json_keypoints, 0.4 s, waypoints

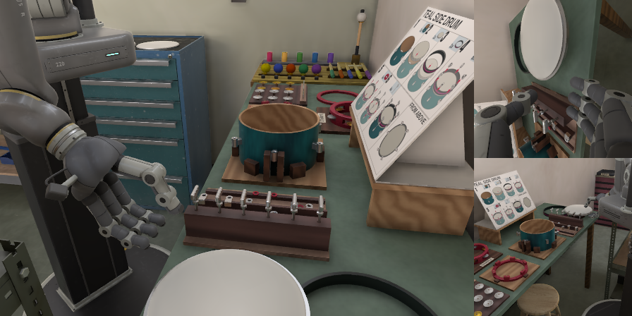R 533 -81 106, 67 34 -66, -59 -28 -75, 55, tips 0 -40 176, 30 38 178, 0 38 178, -30 38 178. Base. Camera 954 -342 468, -59 65 -47, 75 66 -2
{"arm": {"points": [452.1, -122.1, 184.7, 554.9, -70.3, 134.3, 510.5, -91.5, 77.7], "thumb": [0.0, -40.2, 175.7], "index": [30.3, 38.0, 177.6], "middle": [0.0, 38.0, 177.6], "ring": [-30.3, 38.1, 177.6]}, "base": [0.0, 0.0, 0.000]}

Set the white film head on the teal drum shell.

{"arm": {"points": [439.9, -110.6, 148.0, 559.1, -108.3, 108.1, 515.1, -109.1, 47.2], "thumb": [0.0, -40.3, 175.2], "index": [30.3, 38.4, 177.7], "middle": [0.0, 38.4, 177.7], "ring": [-30.3, 38.4, 177.7]}, "base": [-0.1, 0.0, 0.000]}
